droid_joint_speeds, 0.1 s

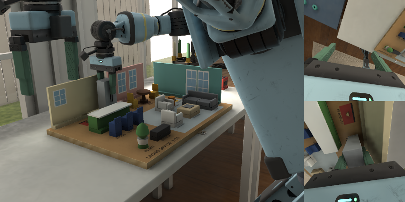R joints 110 21 -88 77 -95 88 -22, 578 -104 110, 0 0 -100, 98 -20 0, 42. L joints 8 113 28 122 113 -86 40, 385 376 269, 0 1 -100, 0 -100 -1, 110. Torso joints 409. Base. Camera -3 797 393, 39 -87 -30, -91 -40 -3

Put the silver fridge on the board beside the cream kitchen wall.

[-0.01, -0.01, 0.00, -0.02, 0.01, 0.00, -0.01, 0.49, 0.00, 0.00, 0.00, 0.00, 0.00, 0.00, 0.00, 0.00, 0.000, 0.000, 0.000, 0.00]
